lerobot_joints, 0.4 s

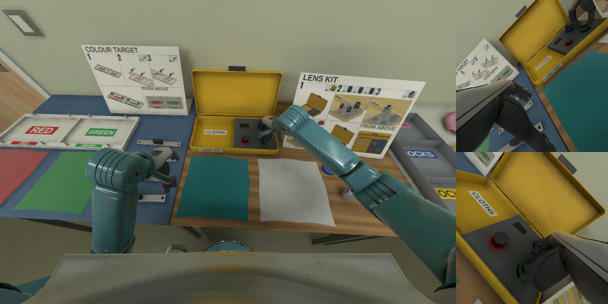R joints 46 28 -47 96 23 -74 41, 565 -159 56, 0 0 -100, 100 9 0, 30, tips 15 24 124, 21 68 125, 4 70 125. L joints 8 9 -15 144 -1 -109 17, 370 184 112, -4 0 -100, -100 0 4, 96, tips 15 12 123, 21 -106 124, 4 -106 125. Torso joints 312. Base. Head 0 55. Camera 139 0 556, 57 0 -82, 0 -100 0
{"right_j1.pos": 45.9, "right_j2.pos": 28.1, "right_j3.pos": -47.2, "right_j4.pos": 95.7, "right_j5.pos": 22.9, "right_j6.pos": -74.3, "right_j7.pos": 40.7, "right_grip.pos": 31, "right_thumb_x.pos": 15.3, "right_thumb_y.pos": 24.5, "right_thumb_z.pos": 123.9, "right_index_x.pos": 21.1, "right_index_y.pos": 68.2, "right_index_z.pos": 125.0, "right_middle_x.pos": 3.8, "right_middle_y.pos": 70.2, "right_middle_z.pos": 125.0, "left_j1.pos": 7.5, "left_j2.pos": 8.9, "left_j3.pos": -15.1, "left_j4.pos": 143.9, "left_j5.pos": -1.4, "left_j6.pos": -108.7, "left_j7.pos": 17.0, "left_grip.pos": 100, "left_thumb_x.pos": 15.1, "left_thumb_y.pos": 12.0, "left_thumb_z.pos": 123.1, "left_index_x.pos": 21.2, "left_index_y.pos": -105.7, "left_index_z.pos": 124.2, "left_middle_x.pos": 4.1, "left_middle_y.pos": -106.2, "left_middle_z.pos": 125.3, "t1.pos": 311.5, "forward.pos": 0.0, "left.pos": 0.0, "turn_left.pos": 0.0, "pan.pos": -0.1, "tilt.pos": 55.0}

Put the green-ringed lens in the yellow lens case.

{"right_j1.pos": 45.5, "right_j2.pos": 28.0, "right_j3.pos": -47.4, "right_j4.pos": 95.1, "right_j5.pos": 22.5, "right_j6.pos": -73.6, "right_j7.pos": 40.7, "right_grip.pos": 16, "right_thumb_x.pos": 16.8, "right_thumb_y.pos": 38.4, "right_thumb_z.pos": 119.9, "right_index_x.pos": 20.6, "right_index_y.pos": 59.2, "right_index_z.pos": 122.5, "right_middle_x.pos": 4.3, "right_middle_y.pos": 64.7, "right_middle_z.pos": 123.0, "left_j1.pos": 7.5, "left_j2.pos": 8.9, "left_j3.pos": -15.2, "left_j4.pos": 144.0, "left_j5.pos": -1.4, "left_j6.pos": -108.7, "left_j7.pos": 17.1, "left_grip.pos": 100, "left_thumb_x.pos": 15.1, "left_thumb_y.pos": 12.0, "left_thumb_z.pos": 123.1, "left_index_x.pos": 21.2, "left_index_y.pos": -105.7, "left_index_z.pos": 124.2, "left_middle_x.pos": 4.1, "left_middle_y.pos": -106.2, "left_middle_z.pos": 125.3, "t1.pos": 311.5, "forward.pos": -0.1, "left.pos": -0.2, "turn_left.pos": 0.0, "pan.pos": 0.0, "tilt.pos": 55.0}
